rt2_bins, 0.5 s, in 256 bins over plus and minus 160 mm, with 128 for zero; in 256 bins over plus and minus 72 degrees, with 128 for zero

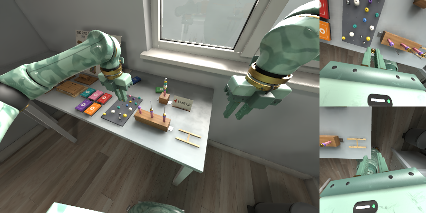R 440 -188 212, 0 0 -100, 0 -100 0, 26. L 523 224 147, 1 0 -100, -18 -98 0, 12. Base. Camera 205 11 476, 66 9 -74, 14 -99 0

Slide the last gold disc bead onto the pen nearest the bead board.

0 128 128 128 128 128 128 194 134 79 152 128 128 128 234 128 128 128
